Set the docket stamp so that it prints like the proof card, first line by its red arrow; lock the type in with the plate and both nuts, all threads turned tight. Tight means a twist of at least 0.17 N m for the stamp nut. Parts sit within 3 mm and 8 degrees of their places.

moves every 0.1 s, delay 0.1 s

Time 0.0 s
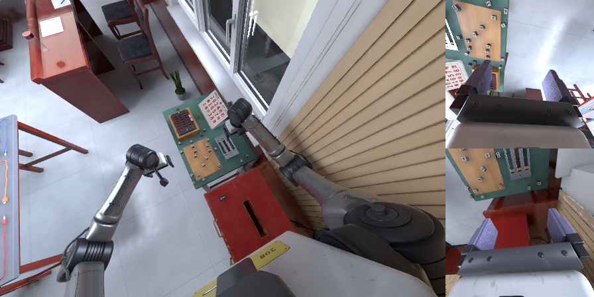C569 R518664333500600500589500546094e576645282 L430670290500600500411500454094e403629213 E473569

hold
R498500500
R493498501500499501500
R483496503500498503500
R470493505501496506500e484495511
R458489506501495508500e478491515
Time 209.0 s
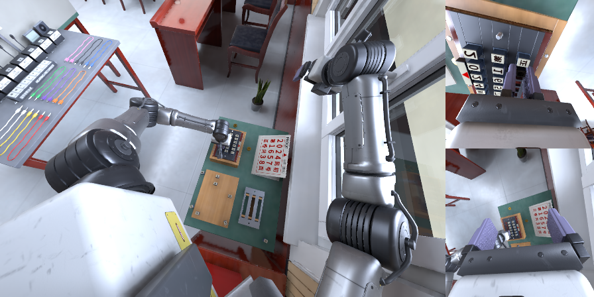C569 R571596340505582557591519464094e566583236 L497701329500600500404500526016e420629334 E557568

hold
L501501499500500500510
L501501499500500500508
hold
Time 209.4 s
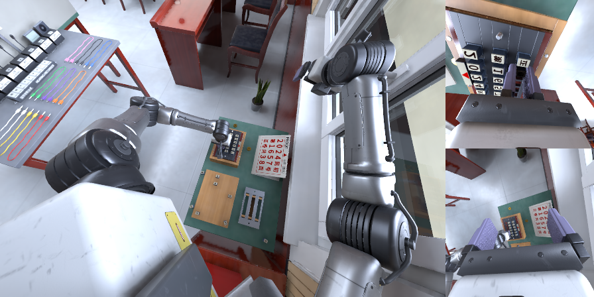C568 R572592347505582557591519464094e567579243 L498697336500600500404500527017e422624343 E557568

hold
hold
hold
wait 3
L499492499500501500500
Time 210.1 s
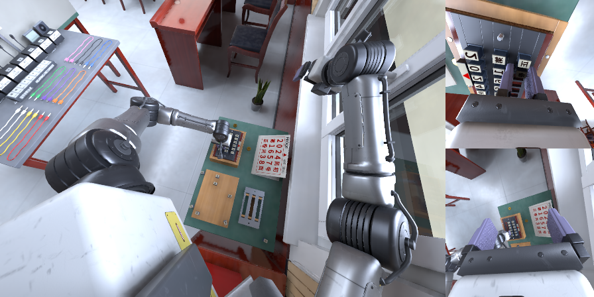C568 R572591347505582557591519464094e567579243 L498697336500600500404500527024e422624343 E557568

L497485496500504500504
L492480486500514500500
L486482473500525500500
L479493459500537500500
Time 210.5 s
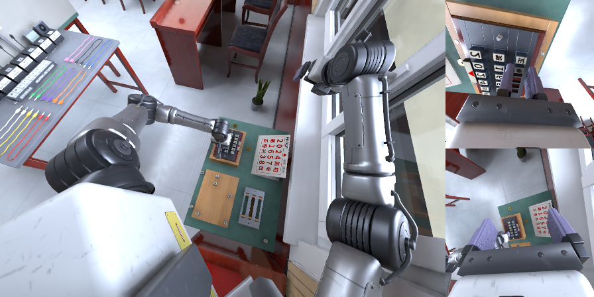C568 R572591347505582557591519464094e567579243 L497692334500600500406500535024e420621344 E557568

L474505449500546500500
L471512443499552500500
L471513442499554500500
L470513443500554500500
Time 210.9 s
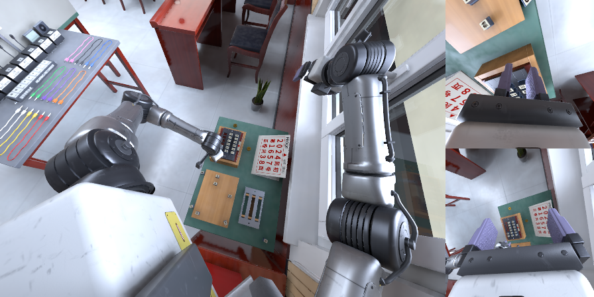C568 R572592346505582557591519464094e567579243 L487692314500600500444500583028e415619344 E557568

L470513442500553500500
L470514442500553500500e505515490
L471514442500553500500e508517488
L472513443500553500500
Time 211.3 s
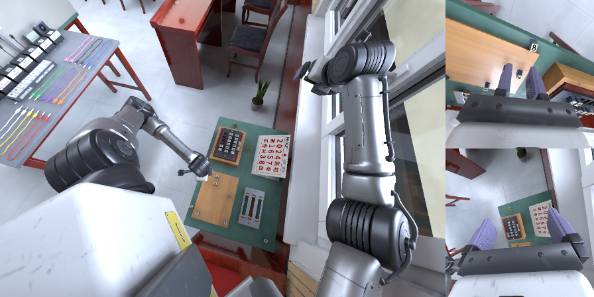C568 R572592346505582557591519464094e567579243 L474698291500600500518500598028e415624340 E557568

L470513443500553501500
L471517446500551501500
L475518451500545500500
L482514464500533500500
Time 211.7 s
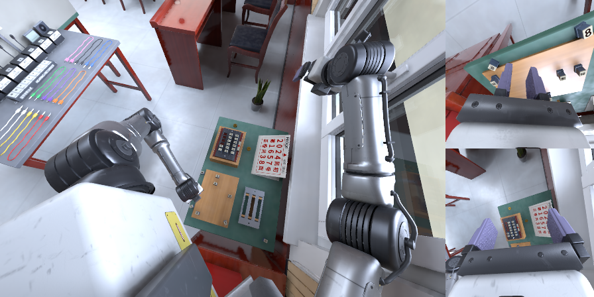C568 R572592346505582557591519464094e567579243 L462704268500600500580500559028e419633333 E557568

L488508477500521500500
L494504491500510500500
L498501497
L500500500
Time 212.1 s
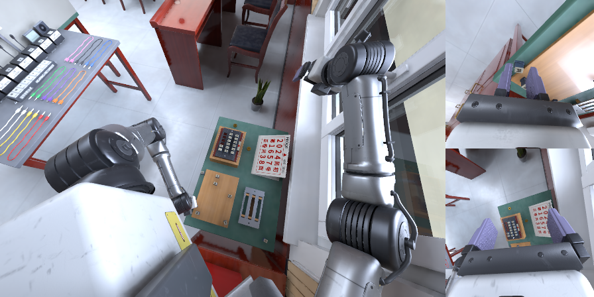C568 R572592347505582557591519464094e567579243 L457708257501600500596499528028e422639327 E557568

L501500500499500501500
hold
L500500500500500500500
hold
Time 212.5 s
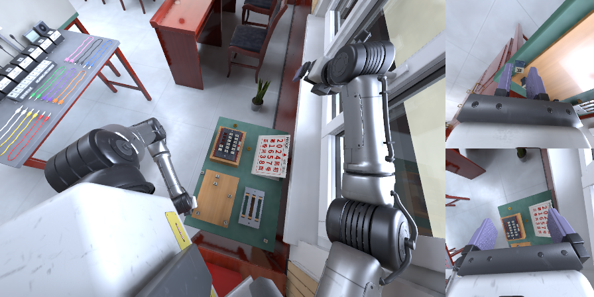C568 R572592347505582557591519464094e567579243 L457708257500600500596500528028e423639327 E557568

hold
L500503500500499500500
L501507500
L500511500500499500500e504502499
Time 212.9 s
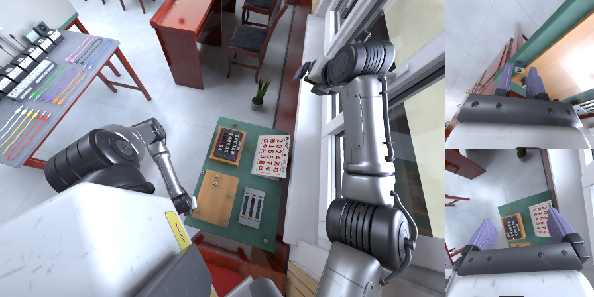C568 R572592347505582557591519464094e567579243 L457709257500600500596500528028e422639327 E557568

L500514500500499500500
L500512500
L500509500
hold
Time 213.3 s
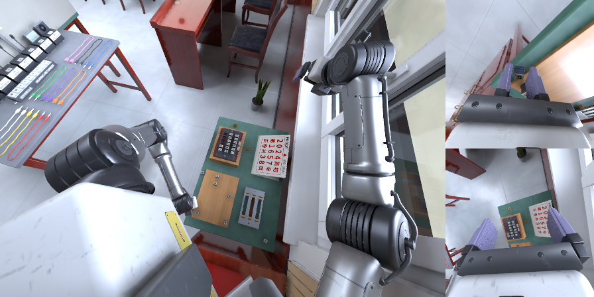C568 R572592347505582557591519464094e567579243 L457714257500600500596500530028e424640326 E557568

hold
hold
L500500500500500500479
hold
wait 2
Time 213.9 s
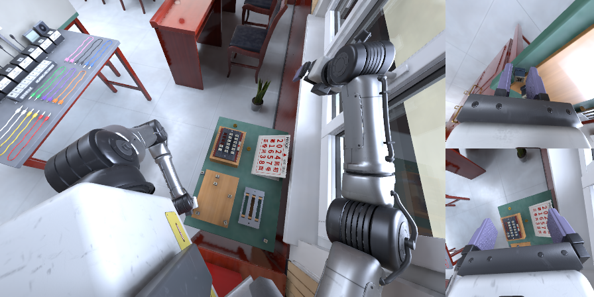C568 R572592347505582557591519464094e567579243 L457715257500600500596500530028e424640326 E557568

hold
hold
hold
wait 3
L500493500
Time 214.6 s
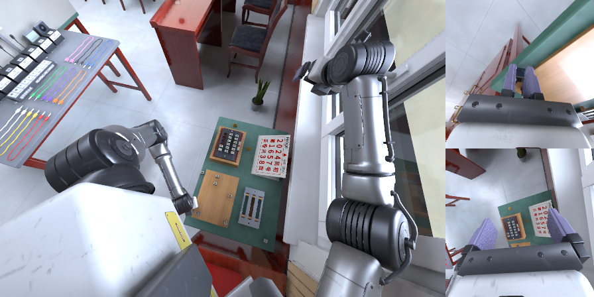C568 R572592347505582557591519464094e567579243 L457715257500600500596500530016e424640326 E557568

L501487502
L505485510500501500500
L509487519500503500500
L516486533500507500500
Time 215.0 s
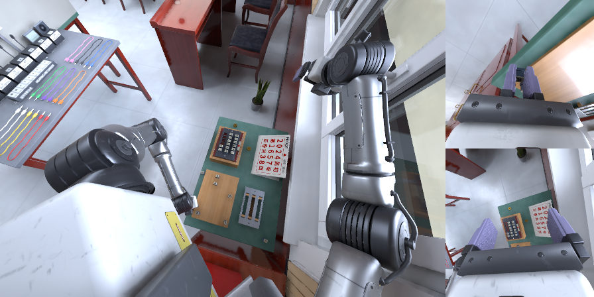C568 R572592346505582557591519464094e567579243 L457710258500600500596500529016e423639328 E557568

L522485544500509500500
L526483552500510500500
L527482554500510500500
L528482555500510500500
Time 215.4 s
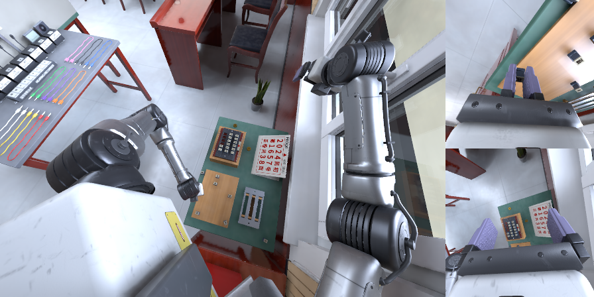C568 R572592347505582557591519464094e567579243 L466704274500600500598500518016e426629340 E557568

L527482555500511500500
L527482555500511500500
L527482555500510500500
L528482555500510500500e505467519
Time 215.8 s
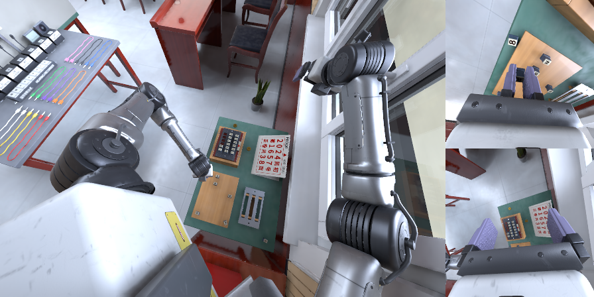C568 R572592347505582557591519464094e567579243 L477697297500600499600500503016e427614351 E557568

L528482555501511500500
L527482555501511500500
L527482554500510500500
L526483552500510500500
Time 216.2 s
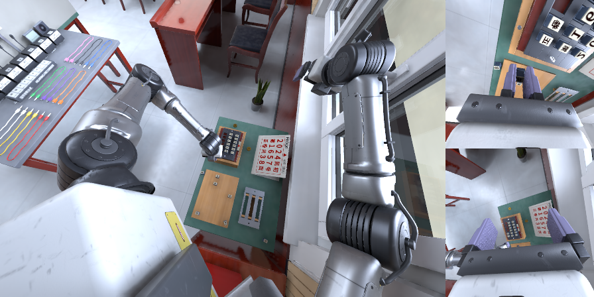C569 R571596340505582557591519464094e566583236 L488693312500600500599500488016e428606350 E557568

L524485548500509500500
L518492537500507500500
L512502525500505500500
L506517512
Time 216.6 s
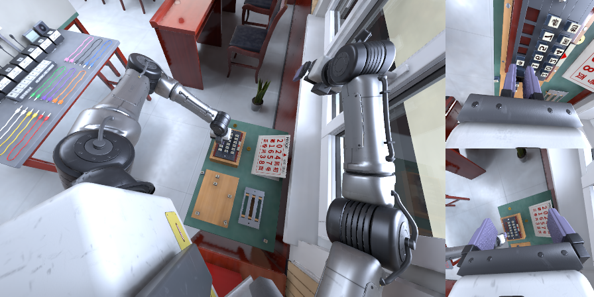C568 R572591347505582557591519464094e567579243 L498683339500600499597500475016e431595360 E557568

L503527504
L500526499
L499518499
L499509500
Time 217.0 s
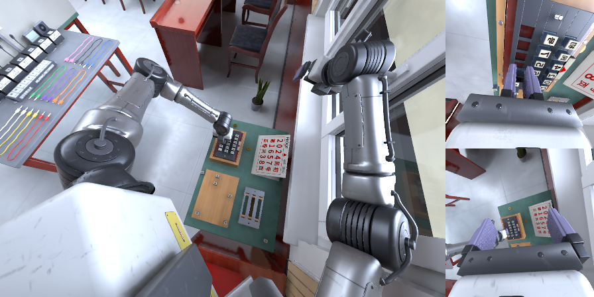C568 R572591346505582557591519464094e567579243 L500692342500600499596500473016e435599359 E557568

hold
hold
hold
hold
L500500500498501499500
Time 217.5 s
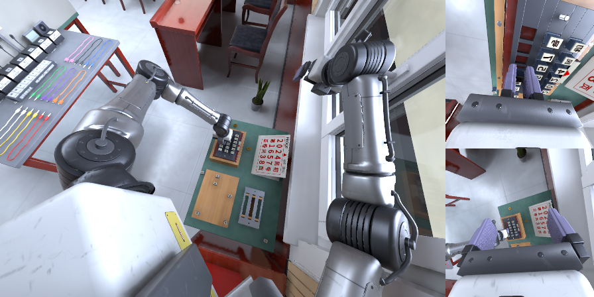C568 R572591347505582557591519464094e567579243 L500694342500600499596500473016e435600359 E557568

L501501500493501497500
L500502500491500496500
L500503501
L500503501
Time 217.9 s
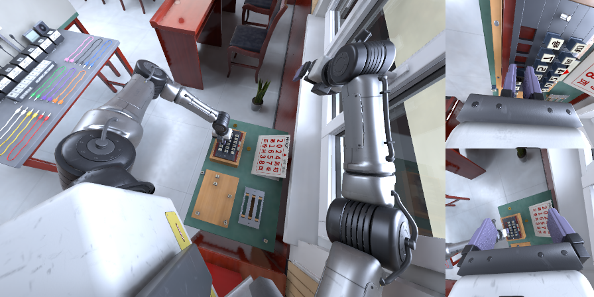C568 R572591347505582557591519464094e567579243 L500695342504600491596494473016e434600359 E557568

L499502503
L499501503502500500500
L499501502504501502500
L500501501506501503500
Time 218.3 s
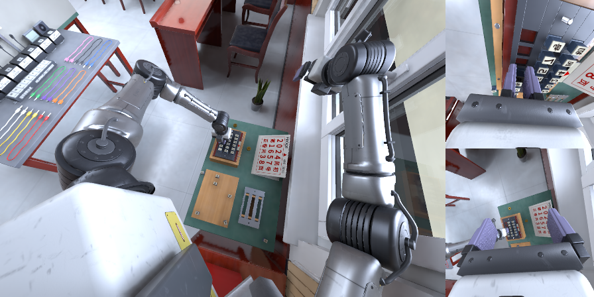C568 R572591346505582557591519464094e567579243 L499695342504600492596494473016e433600359 E557568

L500503500507500503500
L501503499506499502500
L501503499503500501500
L500503499
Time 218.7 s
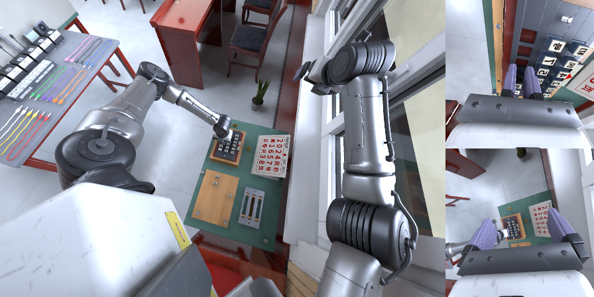C569 R571596340505582557591519464094e566583236 L499701335500600500596500473016e434606351 E557568

hold
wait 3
L500501500500500500510
L500501500500500500508
hold
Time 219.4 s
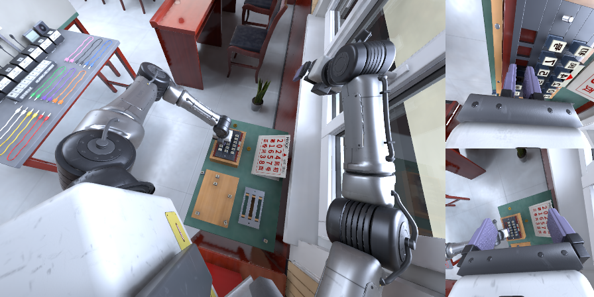C568 R572591347505582557591519464094e567579243 L500697342500600500596500472016e436602358 E557568

hold
hold
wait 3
L500493499e500494502
L500485495500501500504
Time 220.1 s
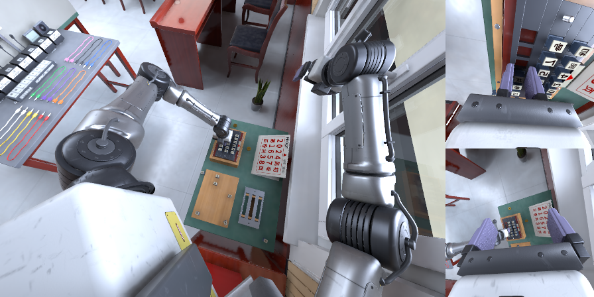C568 R572591346505582557591519464094e567579243 L500697342500600500596500472024e436602358 E557568

L501478486500504500500
L501478473500507500500
L503487457500511500500
L503498445500514500500
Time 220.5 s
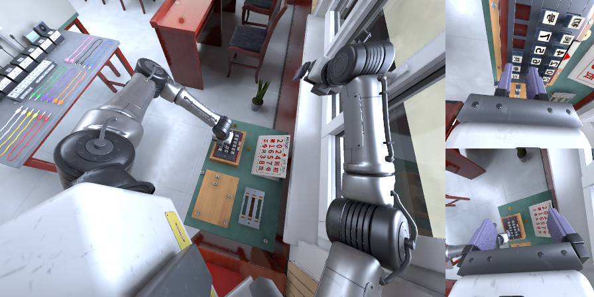C568 R572592347505582557591519464094e567579243 L500689334500600500594500465028e435599359 E557568

L503505438500516500500
L503506436499517500500
L503506437499517500500
L503506437500516500500e534526485
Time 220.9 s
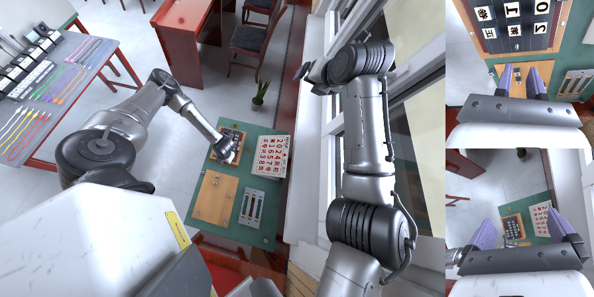C568 R572592347505582557591519464094e567579243 L501690309500600500583500445028e443607356 E557568

L503506436500516500500
L503506437500517500500
L503506437500517500500
L503506437500516500500
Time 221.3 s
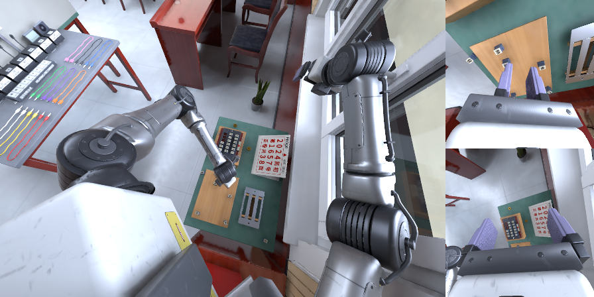C568 R572591347505582557591519464094e567579243 L502693283500600500568500427028e457618348 E557568

L503506436500516500500
L503506437500516500500
L503507438500516500500
L502509440500516501500
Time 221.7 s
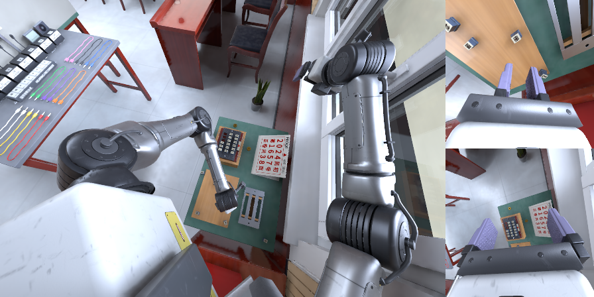C568 R572592347505582557591519464094e567579243 L503695257501600500549500413028e473630333 E557568

L502517449500514500500
L502523461499510500500
L501522477499506500500
L500516490500503500500
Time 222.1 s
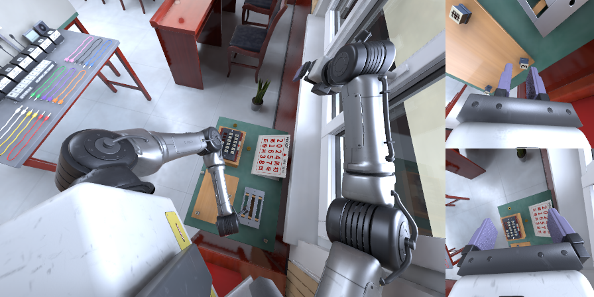C568 R572592347505582556591519464094e567579243 L504703237500600500533500406028e484638316 E557568

L500508498
hold
L500500500
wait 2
L501503500
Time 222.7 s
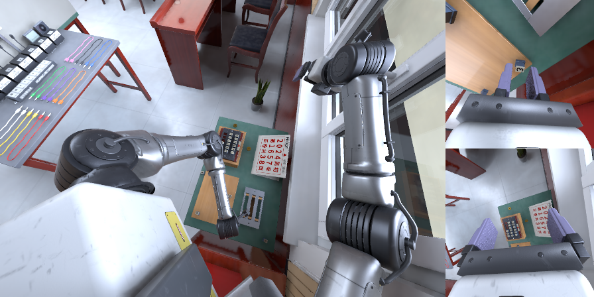C568 R572592347505582557591519464094e567579243 L504706236500600500531500405028e484640312 E557568

L501507500
L501511499
L501514499
L501513499
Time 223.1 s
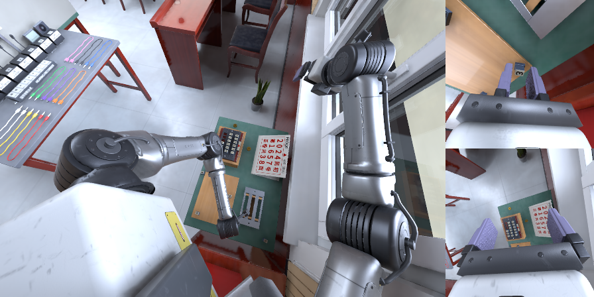C568 R572592347505582557591519464094e567579243 L504709235500600500532500405028e484640312 E557568

L500509500
L500504500
hold
hold
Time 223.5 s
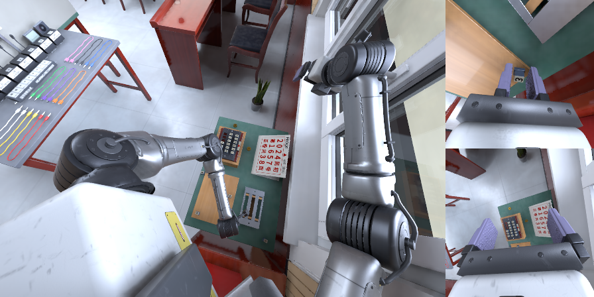C568 R572592347505582557591519464094e567579243 L505712235500600500531500405028e483641310 E557568

L500500500499500500479
hold
hold
hold
hold
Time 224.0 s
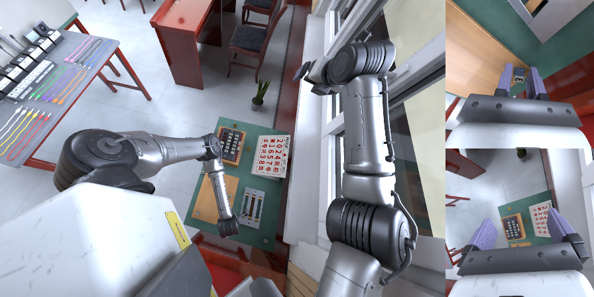C568 R572592347505582557591519464094e567579243 L505712235500600499531499405025e483641311 E557568

hold
hold
hold
L500493500
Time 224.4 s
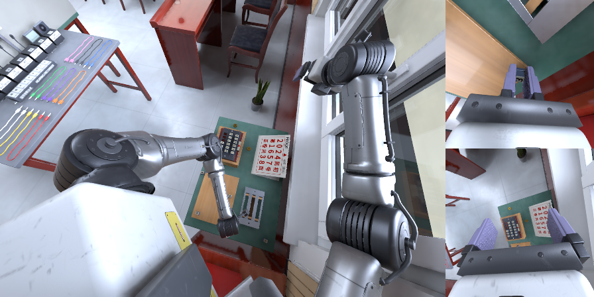C568 R572592347505582557591519464094e567579243 L505712235500600499531499405016e483641311 E557568

L500487502
L500485511500497500500
L499488522500494500500
L498488539501490500500
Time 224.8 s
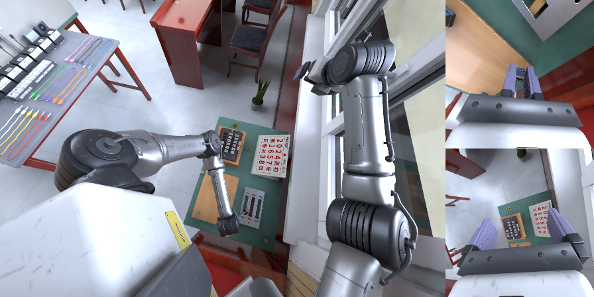C568 R572592346505582557591519464094e567579243 L504708238500600499534499406016e483640313 E557568

L498487551501488500500
L498486560500486500500
L498486562500485500500
L498486563500484501500
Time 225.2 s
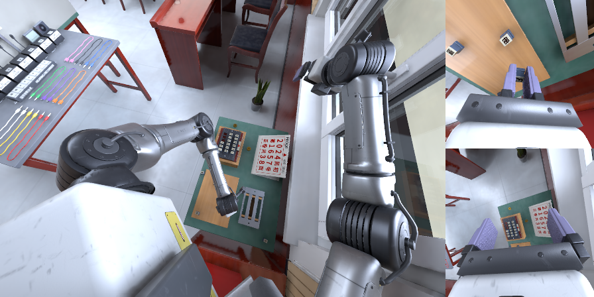C568 R572592346505582557591519464094e567579243 L504702259500600500550499414016e475633329 E557568

L498486562500484501500
L498486563500484500500
L497486563500485500500
L497486563500485500500
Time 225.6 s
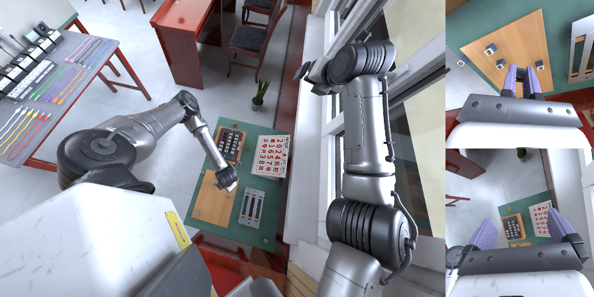C568 R572592347505582557591519464094e567579243 L503696285500600500569500427016e461621345 E557568

L498485563500484500500
L499485562500484500500
L498486562500485500500
L498486563501485500500
